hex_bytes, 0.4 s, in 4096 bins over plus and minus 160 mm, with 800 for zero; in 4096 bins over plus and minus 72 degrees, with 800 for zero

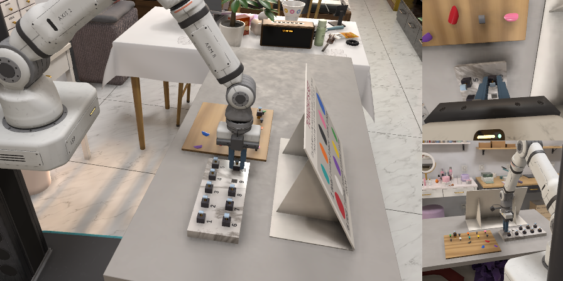R 81 656 831, 1 100 0, 98 -1 -17, 18. Base. Camera 699, 1 57 82, 100 -1 0

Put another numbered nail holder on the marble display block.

8008047FA800800800B7B800800800
